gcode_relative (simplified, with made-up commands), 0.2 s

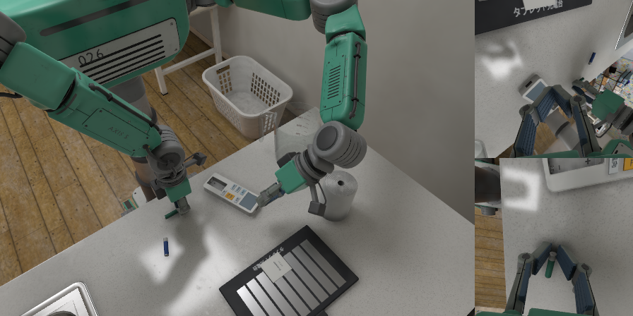R 394 -54 12, 0 0 -100, 100 -5 0, 11. L 538 86 86, -33 -56 -76, 10 -82 57, 0. Base. Camera 857 -171 729, -54 34 -77, 58 81 -5

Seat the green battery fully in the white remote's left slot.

T1 G91 G1 X0.1 Y-0.2 Z6.8 A0.0 B0.0 C0.0 S8.2
